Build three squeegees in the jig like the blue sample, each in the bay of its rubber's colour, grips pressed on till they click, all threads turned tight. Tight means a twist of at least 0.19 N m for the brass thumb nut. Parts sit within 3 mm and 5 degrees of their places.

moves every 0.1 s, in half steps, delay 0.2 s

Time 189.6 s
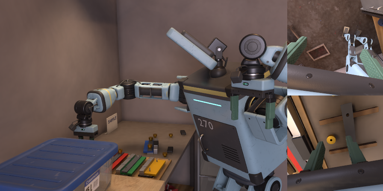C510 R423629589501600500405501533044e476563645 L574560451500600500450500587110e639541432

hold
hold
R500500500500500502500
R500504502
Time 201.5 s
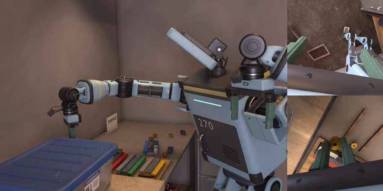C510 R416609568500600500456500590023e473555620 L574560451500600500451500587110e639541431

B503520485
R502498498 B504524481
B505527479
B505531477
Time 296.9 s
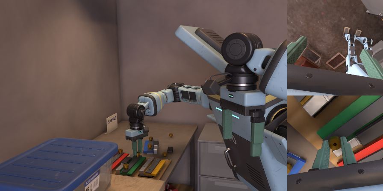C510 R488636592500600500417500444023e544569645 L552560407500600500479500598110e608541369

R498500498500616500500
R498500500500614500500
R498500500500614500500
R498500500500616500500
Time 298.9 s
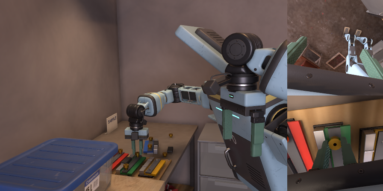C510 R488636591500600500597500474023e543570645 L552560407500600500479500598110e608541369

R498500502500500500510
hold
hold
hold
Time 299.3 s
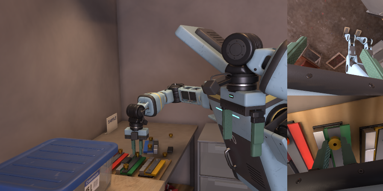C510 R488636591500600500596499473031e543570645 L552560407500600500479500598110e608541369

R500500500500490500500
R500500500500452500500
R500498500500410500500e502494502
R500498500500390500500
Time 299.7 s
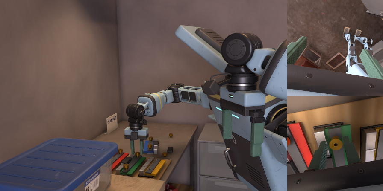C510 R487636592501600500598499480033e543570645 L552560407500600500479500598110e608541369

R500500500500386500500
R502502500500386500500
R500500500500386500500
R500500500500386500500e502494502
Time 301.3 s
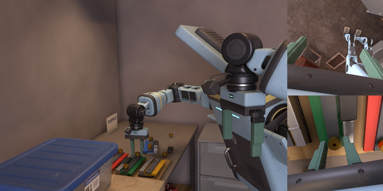C510 R487636592500600501400500501033e543569645 L552560407500600500479500598110e608541369

R500500500500386500500
R500500500500388500500
R500500500500388498500
R500500500500386498500
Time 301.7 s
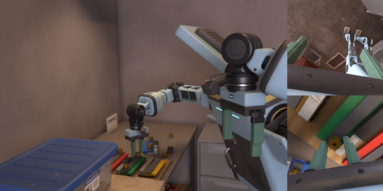C510 R487636591499600500433500425033e543568645 L552560407500600500479500598110e608541369

R500500500500384500500
R500500500500386500500e502494502
R500500500500394500500
R500500500500434500500
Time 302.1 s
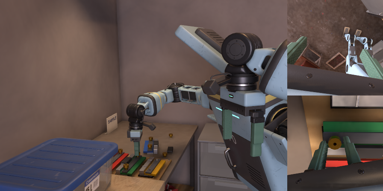C510 R488636592500600500512500401033e543568645 L552560407500600500479500598110e608541369

R500502500500476500484
hold
hold
hold
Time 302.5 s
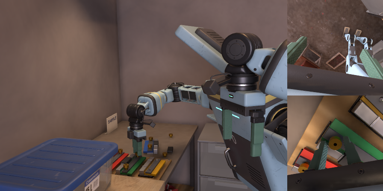C510 R488636592500600500550500413026e543568645 L552560407500600500479500598110e608541369

R500500502500508500500
R500500502500548500500
R500500502500590500500
R500500500500610500500
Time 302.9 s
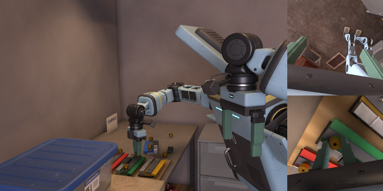C510 R488636591500600500544500410023e543568645 L552560407500600500479500598110e608541369

R500500500500614500500
R500500500500614500500e500498500
R500500500500614500500
R500500500500614500500
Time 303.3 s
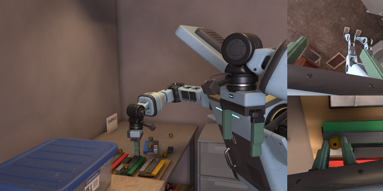C510 R488636592500600500467500406023e544569645 L552560407500600500479500598110e608541369

R500502500500616500500
R500502498500614500500e496496498
R498502498500612500500
R498502498500614500500
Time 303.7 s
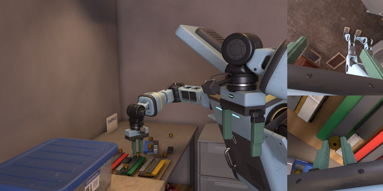C510 R488636592500600500407500463023e544569645 L552560407500600500479500598110e608541369

R498502500500614500500
R498502500500614500500
R498502500500614500500
R496502500500616500500e496498498
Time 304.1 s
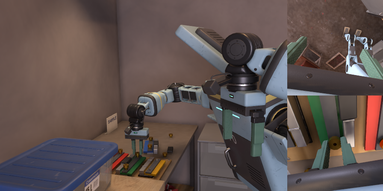C510 R488636592500600500410500544023e543569645 L552560407500600500479500598110e608541369

R496502500500616500500
R496502500500614500500
R496502500500612502500
R496502502502614502500
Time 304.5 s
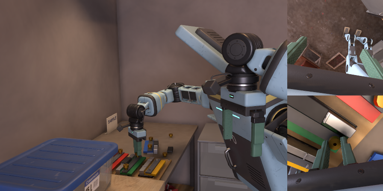C510 R488636591501600500475500597023e543569645 L552560407500600500479500598110e608541369

R496502502500614500500e500498500
R496502502500616500500
R496502502502616500500
R496502502502614500500
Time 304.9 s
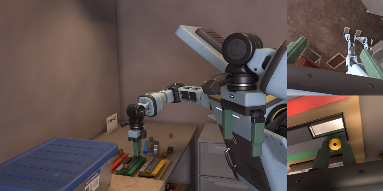C510 R488636591501600500555500584023e543569645 L552560407500600500479500598110e608541369

R496502504502614500500e498494500
R498502504502614500500
R498502504502608500500
R498502504502566500500
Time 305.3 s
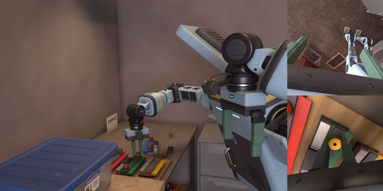C510 R488636591501600500599500514023e543569645 L552560407500600500479500598110e608541369

R498502504502526500500
hold
hold
R498502504500500500510
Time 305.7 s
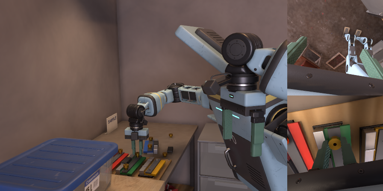C510 R488636591500600500596500473023e543569645 L552560407500600500479500598110e608541369

hold
R500500502502498500500
hold
R500500500500492500500
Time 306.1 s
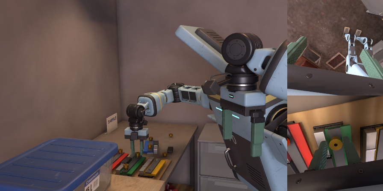C510 R487636592500600499596500473033e543569645 L552560407500600500479500598110e608541369

R500500500500456500500
R500498500500418500500
R500498500500398500500
R500500500500394500500
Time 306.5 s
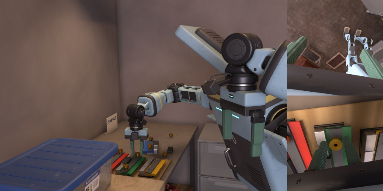C510 R488636592500600500600500495033e543569645 L552560407500600500479500598110e608541369

R500500500500394500500
R500500500500392500500e500496500
R500500500500392500500
R500500500500394500500
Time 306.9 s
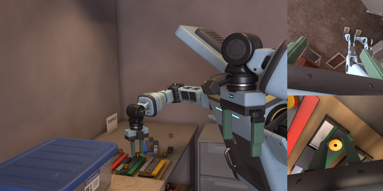C510 R488636592500600500575500567033e543569645 L552560407500600500479500598110e608541369

R500500500500394500500
R500500500500396500500
R500500500500394500500e496494498
R500500500500394500500
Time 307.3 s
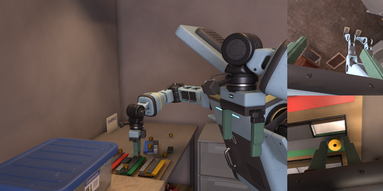C510 R488636592500600500505500600033e543569645 L552560407500600500479500598110e608541369

R500500500500394500500
R500500500500394500500
R500500500500394500500
R500500500500402500500
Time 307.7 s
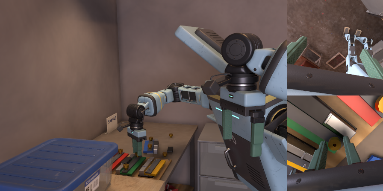C510 R488636592500600500433499574033e543569645 L552560407500600500479500598110e608541369

R500502500500438500500
R500502500500476500484
hold
hold
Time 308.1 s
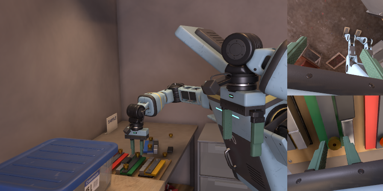C510 R488636591499600500404499527032e543569645 L552560407500600500479500598110e608541369

hold
R498500502500508500500
R498500502500546500500
R498500502500588500500e500494500
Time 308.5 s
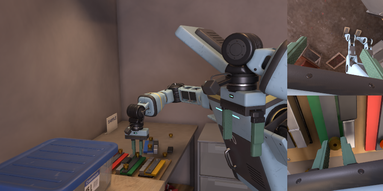C510 R488636591500600500404500526023e543569645 L552560407500600500479500598110e608541369

R498500502500610500500
R498500502500612500500
R498500502500614500500
R498500502500614500500
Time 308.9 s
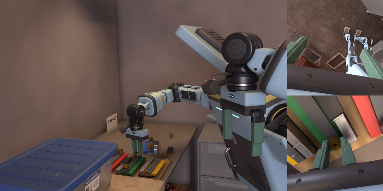C510 R488636591500600500437500578023e543569645 L552560407500600500479500598110e608541369

R498500502502614500500
R498500502502612502500e496496498
R498500502500612502500
R498500502500614500500
